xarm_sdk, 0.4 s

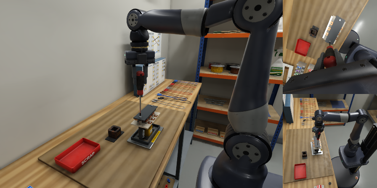R 446 -53 321, 0 0 -100, -77 -64 0, 31. Base. Camera 194 477 489, 39 -85 -36, -91 -42 -1
arm.set_servo_cartesian([446.0, -52.5, 321.3, 179.8, -0.2, -50.3])
arm.set_gripper_position(243)
base.move(0.0, 0.0, 0.0)

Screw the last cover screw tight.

arm.set_servo_cartesian([446.2, -52.5, 312.8, 180.3, -0.2, -52.2])
arm.set_gripper_position(10)
